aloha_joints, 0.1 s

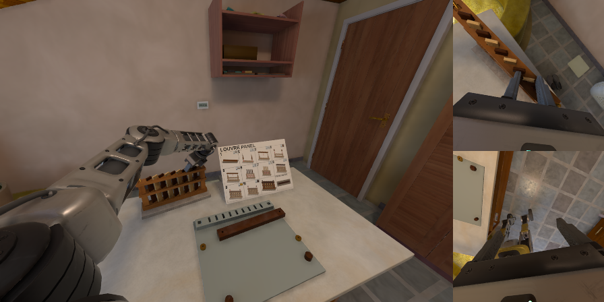R joints 123 58 -87 120 -59 107 -113, 320 -220 411, 0 0 -100, 0 -100 0, 110. L joints 94 50 -121 49 -108 78 104, 503 614 189, -11 61 -79, 99 17 0, 32. Torso joints 478. Base. Head 39 25. Camera 112 58 584, 70 57 -42, 63 -78 0
[1.649, 0.881, -2.110, 0.853, -1.885, 1.367, 1.822, 0.29, 2.139, 1.012, -1.523, 2.087, -1.029, 1.864, -1.976, 1.00, 0.478, 0.000, 0.000, 0.000, 0.681, 0.435]

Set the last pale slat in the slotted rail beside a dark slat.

[1.661, 0.885, -2.109, 0.861, -1.886, 1.378, 1.817, 0.29, 2.139, 1.012, -1.523, 2.088, -1.029, 1.864, -1.976, 1.00, 0.478, 0.000, 0.000, 0.000, 0.680, 0.435]
